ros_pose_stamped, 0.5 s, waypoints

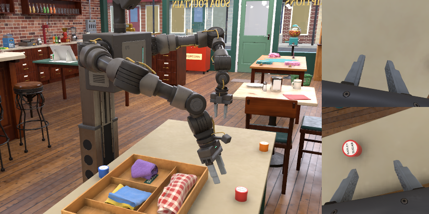R 696 -326 110, 40 1 -92, 2 -100 0, 69. L 505 270 152, 0 0 -100, 100 0 0, 40. Base. Camera 1000 -1350 657, -45 85 -26, 88 47 0
right_pose: {position: {x: 0.6955, y: -0.3256, z: 0.1105}, orientation: {x: -0.979, y: -0.007, z: -0.202, w: 0.004}}
right_gripper: {position: 0.0690}
left_pose: {position: {x: 0.5048, y: 0.2698, z: 0.1518}, orientation: {x: -0.707, y: -0.707, z: 0.002, w: 0.001}}
left_gripper: {position: 0.0397}
base: {forward: 0.0000, left: 0.0000, turn_left: 0.000}

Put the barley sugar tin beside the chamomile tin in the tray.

right_pose: {position: {x: 0.7519, y: -0.2622, z: 0.0670}, orientation: {x: -0.973, y: -0.005, z: -0.229, w: 0.002}}
left_pose: {position: {x: 0.5048, y: 0.2697, z: 0.1518}, orientation: {x: -0.707, y: -0.707, z: 0.002, w: 0.001}}
